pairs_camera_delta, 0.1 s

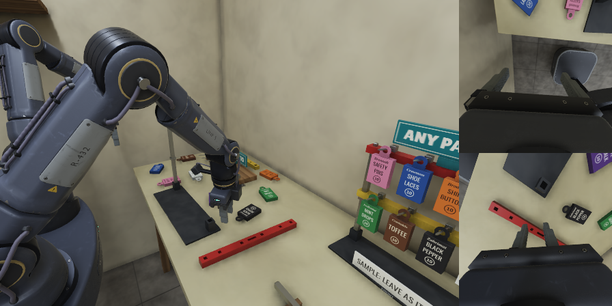R -8 184 720, 5 85 52, 34 -51 79, 32. L -509 -62 1062, 2 93 38, 49 32 -81, 110. Base. Camera 559, -2 -92 -38

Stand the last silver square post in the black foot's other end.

R: position x=+33 y=+20 z=-35 rotation rx=+2.1 ry=+3.1 rz=+6.7 | L: position x=+0 y=+0 z=+0 rotation rx=+0.1 ry=+0.0 rz=+0.1 | base forward=+0 left=+0 turn_left=+0.0
